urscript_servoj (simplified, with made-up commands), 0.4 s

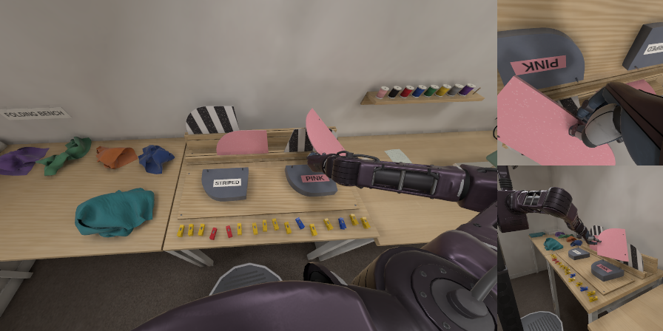R joints 76 84 -106 130 15 -54 -39, 444 -356 211, 74 -62 -26, 24 61 -76, 0, tips 13 34 104, 20 42 105, 5 43 104, -9 36 47, -18 36 43. Torso joints 765. Base. Head -12 53. Camera 122 -19 670, 58 -12 -80, -21 -98 0
servoj([1.3317, 1.4656, -1.8562, 2.2731, 0.2657, -0.9458, -0.6887])
rq_move(255)
set_thumb([0.013, 0.034, 0.104])
set_index([0.020, 0.042, 0.105])
set_middle([0.005, 0.043, 0.104])
set_ring([-0.009, 0.036, 0.047])
set_little([-0.018, 0.036, 0.043])
set_torso([0.765])
set_base([0.000, 0.000, 0.0000])
set_head([-0.2085, 0.9300])

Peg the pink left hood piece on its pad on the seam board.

servoj([1.1212, 1.4630, -2.0640, 2.1940, -0.1929, -0.8496, -0.9075])
rq_move(254)
set_thumb([0.018, 0.067, 0.083])
set_index([0.013, 0.020, 0.092])
set_middle([0.004, 0.027, 0.094])
set_torso([0.768])
set_head([-0.2059, 0.9300])
